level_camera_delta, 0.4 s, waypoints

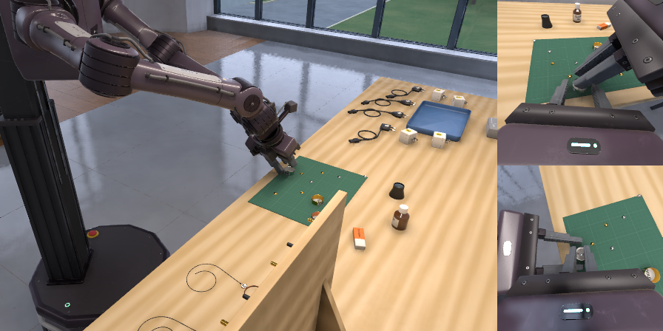R 117 561 951, 43 80 42, 70 0 -71, 14. L 112 582 960, 58 50 -64, -74 0 -67, 45. Camera 602, 1 52 85, 100 -1 0

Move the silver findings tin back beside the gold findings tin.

R500500500499500501500 L491497510499500500499
